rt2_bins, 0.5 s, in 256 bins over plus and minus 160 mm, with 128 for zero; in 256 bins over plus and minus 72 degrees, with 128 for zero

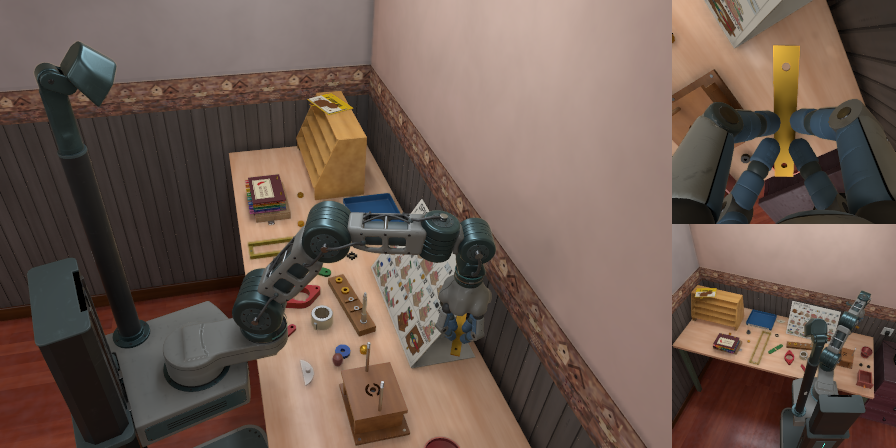R 596 -281 252, 3 -1 -100, 2 -100 1, 19, tips 0 -18 158, 21 0 157, 0 20 158, -19 0 158. Base. Camera -42 -875 1184, 38 70 -61, 88 -47 1

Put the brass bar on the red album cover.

0 129 129 128 128 128 128 248 128 128 128 128 128 128 128 128 128 128 128 128 70 125 139
